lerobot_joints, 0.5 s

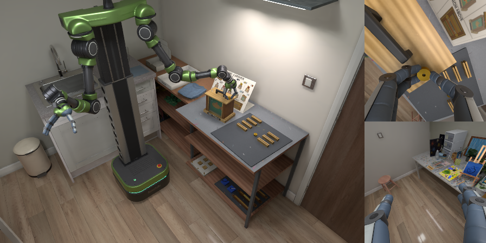R joints 56 10 132 57 -94 77, 473 -557 499, 71 -50 -50, -57 -82 0, 126, tips 0 -75 146, 12 74 147, -12 74 147. L joints 44 23 79 -8 -63 -168, 506 641 209, 0 0 -100, 58 81 0, 15, tips 0 16 144, 12 -16 146, -12 -16 146. Torso joints 781. Base. Camera 1652 -627 1331, -64 45 -63, 60 80 -4
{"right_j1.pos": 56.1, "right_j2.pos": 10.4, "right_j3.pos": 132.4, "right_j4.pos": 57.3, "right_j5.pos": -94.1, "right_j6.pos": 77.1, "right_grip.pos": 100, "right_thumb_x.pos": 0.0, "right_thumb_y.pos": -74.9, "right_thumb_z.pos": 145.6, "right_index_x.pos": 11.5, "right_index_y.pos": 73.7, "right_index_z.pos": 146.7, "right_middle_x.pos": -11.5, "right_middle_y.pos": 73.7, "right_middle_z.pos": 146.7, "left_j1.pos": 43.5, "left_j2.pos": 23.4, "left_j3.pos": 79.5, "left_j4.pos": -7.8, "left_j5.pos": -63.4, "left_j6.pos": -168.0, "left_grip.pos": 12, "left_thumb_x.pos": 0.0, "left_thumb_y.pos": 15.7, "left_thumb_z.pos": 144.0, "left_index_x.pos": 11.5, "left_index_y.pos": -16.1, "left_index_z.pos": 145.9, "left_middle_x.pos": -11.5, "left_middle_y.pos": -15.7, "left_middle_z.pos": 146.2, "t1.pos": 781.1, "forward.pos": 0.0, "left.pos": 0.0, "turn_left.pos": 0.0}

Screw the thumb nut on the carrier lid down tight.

{"right_j1.pos": 56.1, "right_j2.pos": 10.5, "right_j3.pos": 132.3, "right_j4.pos": 57.2, "right_j5.pos": -94.1, "right_j6.pos": 77.1, "right_grip.pos": 100, "right_thumb_x.pos": 0.0, "right_thumb_y.pos": -74.8, "right_thumb_z.pos": 145.6, "right_index_x.pos": 11.5, "right_index_y.pos": 73.6, "right_index_z.pos": 146.7, "right_middle_x.pos": -11.5, "right_middle_y.pos": 73.6, "right_middle_z.pos": 146.7, "left_j1.pos": 40.2, "left_j2.pos": 26.5, "left_j3.pos": 74.9, "left_j4.pos": -28.0, "left_j5.pos": -72.9, "left_j6.pos": -133.7, "left_grip.pos": 17, "left_thumb_x.pos": 0.0, "left_thumb_y.pos": 20.0, "left_thumb_z.pos": 144.3, "left_index_x.pos": 11.5, "left_index_y.pos": -20.0, "left_index_z.pos": 146.2, "left_middle_x.pos": -11.5, "left_middle_y.pos": -20.1, "left_middle_z.pos": 146.7, "t1.pos": 781.2, "forward.pos": 0.0, "left.pos": 0.0, "turn_left.pos": 0.0}
